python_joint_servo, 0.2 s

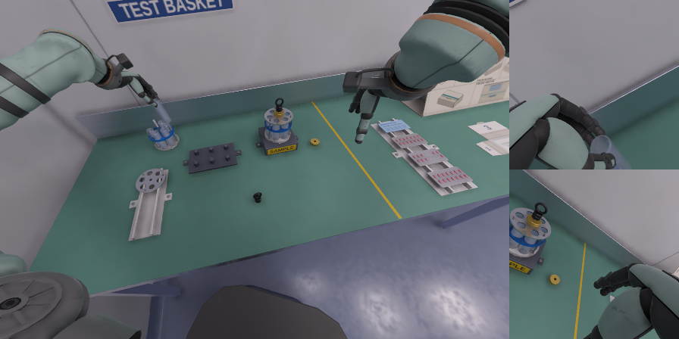R joints 134 63 -99 115 -121 82 -121, 527 -99 230, 0 0 -100, 100 0 0, 81, tips 13 -10 103, 18 89 104, 3 90 105. L joints 53 95 -27 95 100 -73 79, 586 455 194, 17 -29 -94, -86 -52 0, 18, tips 13 -23 105, 18 -55 105, 3 -54 106. Torso joints 160. Base. Camera 197 23 464, 57 19 -80, 24 -97 -6
right.servo_j([2.341, 1.105, -1.727, 2.005, -2.107, 1.428, -2.106])
right.gripper.move(0.081)
right.move_thumb(0.013, -0.010, 0.103)
right.move_index(0.018, 0.089, 0.104)
right.move_middle(0.003, 0.090, 0.105)
left.servo_j([0.918, 1.660, -0.472, 1.656, 1.746, -1.267, 1.382])
left.gripper.move(0.018)
left.move_thumb(0.013, -0.023, 0.105)
left.move_index(0.018, -0.055, 0.105)
left.move_middle(0.003, -0.054, 0.106)
torso.move(0.160)
base.move(0.000, 0.000, 0.000)

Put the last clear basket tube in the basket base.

left.servo_j([0.952, 1.661, -0.494, 1.589, 1.697, -1.321, 1.496])
left.gripper.move(0.004)
left.move_thumb(0.013, -0.034, 0.102)
left.move_index(0.017, -0.048, 0.103)
left.move_middle(0.004, -0.050, 0.104)
